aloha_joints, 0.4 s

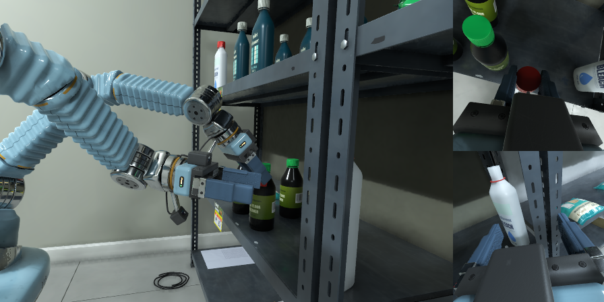R joints -2 28 24 119 -129 81 129, 623 -194 193, 87 -49 -9, -49 -87 0, 94. L joints -30 46 -3 65 -47 48 54, 720 -4 171, 66 5 -75, 11 -99 4, 38. Torso joints 232. Camera 451 -643 307, 27 96 -11, 96 -27 2
[-0.532, 0.802, -0.057, 1.127, -0.821, 0.845, 0.944, 0.41, -0.032, 0.489, 0.415, 2.077, -2.260, 1.413, 2.248, 1.00, 0.232]

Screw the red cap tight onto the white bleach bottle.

[-0.589, 0.546, -0.010, 1.329, -0.807, 0.972, 0.996, 0.00, -0.187, 0.907, 0.333, 1.613, -2.261, 1.677, 2.190, 1.00, 0.231]
